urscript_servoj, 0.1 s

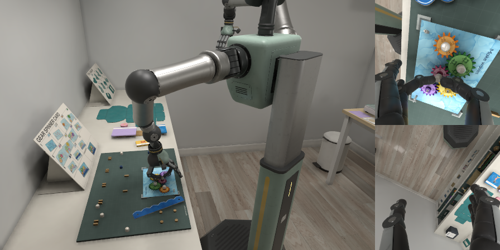R joints -33 147 29 79 -80 47 24, 557 -403 487, 0 0 -100, 0 100 0, 126, tips 0 -75 145, 23 74 147, 0 74 147, -23 74 147. L joints 70 92 -117 121 -47 -12 -4, 235 410 36, -7 -15 -99, 41 90 -17, 7, tips 0 14 128, 23 -78 145, 0 -11 132, -23 -78 145. Torso joints 833. Base. Camera -521 987 744, 65 -63 -42, -69 -72 1
servoj([-0.5751, 2.5578, 0.5056, 1.3779, -1.4031, 0.8273, 0.4210]) # right
rq_move(0) # right
set_thumb([0.000, -0.075, 0.145]) # right
set_index([0.023, 0.074, 0.147]) # right
set_middle([0.000, 0.074, 0.147]) # right
set_ring([-0.023, 0.074, 0.147]) # right
servoj([1.2174, 1.5980, -2.0421, 2.1155, -0.8271, -0.2166, -0.0641]) # left
rq_move(240) # left
set_thumb([0.000, 0.014, 0.128]) # left
set_index([0.023, -0.078, 0.145]) # left
set_middle([0.000, -0.011, 0.132]) # left
set_ring([-0.023, -0.078, 0.145]) # left
set_torso([0.833])
set_base([0.000, 0.000, 0.0000])

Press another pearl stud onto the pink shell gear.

servoj([1.2134, 1.5924, -2.0447, 2.1114, -0.8198, -0.2193, -0.0639]) # left
rq_move(255) # left
set_thumb([0.000, 0.004, 0.124]) # left
set_index([0.023, -0.079, 0.145]) # left
set_middle([0.000, 0.011, 0.115]) # left
set_ring([-0.023, -0.079, 0.145]) # left
set_base([0.000, 0.000, -0.0002])
